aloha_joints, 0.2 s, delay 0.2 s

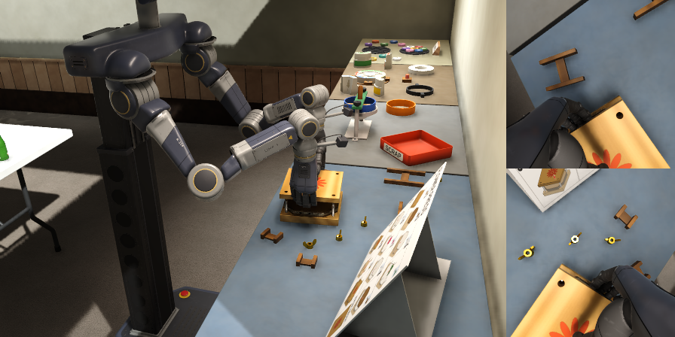R joints 13 51 -49 74 43 -104 126, 531 -38 953, -1 69 -73, 4 -73 -69, 60, tips 15 9 124, 21 85 126, 4 84 125, -13 85 121, -28 87 109. L joints 8 40 -27 82 25 -114 124, 521 81 954, 11 -67 -73, 10 -72 68, 60, tips 15 -9 125, 21 -84 125, 4 -84 125, -13 -85 122, -27 -87 109. Torso joints 649. Base. Camera 800 -1313 1658, -30 85 -44, 95 31 -5
[0.134, 0.700, -0.478, 1.435, 0.430, -1.981, 2.159, 0.63, 0.015, -0.009, 0.125, 0.021, -0.084, 0.125, 0.004, -0.084, 0.125, -0.013, -0.085, 0.122, -0.027, -0.087, 0.109, 0.228, 0.891, -0.853, 1.300, 0.749, -1.823, 2.205, 0.63, 0.015, 0.009, 0.124, 0.021, 0.085, 0.126, 0.004, 0.084, 0.125, -0.013, 0.085, 0.121, -0.028, 0.087, 0.109, 0.649, 0.000, 0.000, 0.000]

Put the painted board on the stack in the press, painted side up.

[0.138, 0.675, -0.485, 1.430, 0.412, -1.948, 2.153, 0.62, 0.015, -0.009, 0.125, 0.021, -0.083, 0.125, 0.004, -0.085, 0.125, -0.012, -0.083, 0.122, -0.027, -0.087, 0.109, 0.236, 0.861, -0.861, 1.301, 0.731, -1.791, 2.194, 0.62, 0.015, 0.009, 0.124, 0.021, 0.084, 0.126, 0.004, 0.084, 0.125, -0.012, 0.084, 0.121, -0.028, 0.086, 0.110, 0.650, 0.000, 0.000, 0.000]
